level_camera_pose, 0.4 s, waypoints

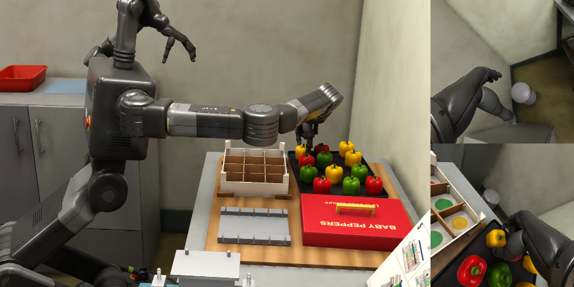R 296 647 1604, 0 100 0, -27 0 96, 32, tips 15 14 124, 15 79 126, 6 44 74, -10 40 66, -21 39 59. L -140 467 2054, 0 100 0, -96 0 -29, 96, tips 15 12 123, 21 -106 124, 4 -106 125, -13 -107 122, -28 -104 102. Base. Camera 1517, 0 37 93, 100 -1 0
R574662651500600500473500596032t500500500i500500500m500500500r500500500l500500500 L465617764500600500404500471096t500500500i500500500m500500500r500500500l500500500 B500500500

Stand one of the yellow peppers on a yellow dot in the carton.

R574663651500600500473500596027t500506500i500495500
